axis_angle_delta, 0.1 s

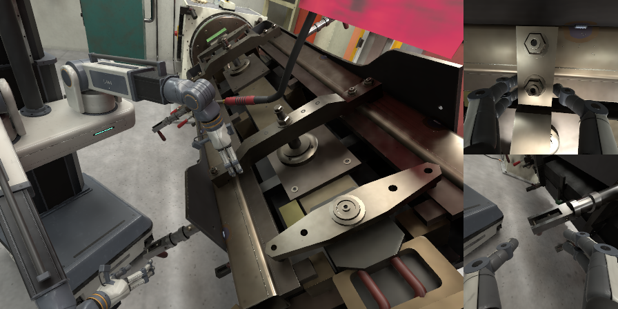R 538 -74 482, -17 91 -37, 80 35 49, 71, tips 0 -45 146, 12 43 146, -12 44 147. L 655 219 801, 41 30 -86, -67 74 -6, 47, tips 0 26 144, 12 -38 147, -12 -37 147. Camera 921 -345 1273, -36 73 -58, 83 53 16

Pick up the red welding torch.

right position: 0.0 0.0 0.0; gripper: 7.2; thumb: 0.0 0.0 0.0; index: 0.0 0.0 0.0; middle: 0.0 0.0 0.0
left position: 0.0 -0.1 0.0; rotation: 0.47 0.88 0.00 0.6; gripper: 6.0; thumb: 0.0 1.2 0.1; index: 0.0 -0.6 0.0; middle: 0.0 -0.5 0.0
